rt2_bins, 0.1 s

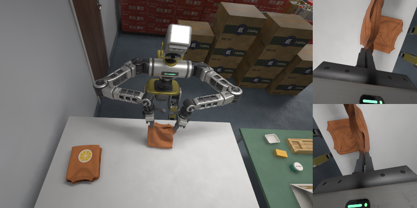R 415 -109 1007, 22 19 -96, 98 -7 21, 5. L 429 41 999, 18 -22 -96, -98 7 -20, 3. Base. Camera 938 -182 1892, -62 9 -78, 2 99 10

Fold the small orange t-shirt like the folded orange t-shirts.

0 128 128 128 128 128 128 251 128 128 128 128 128 128 254 128 128 128
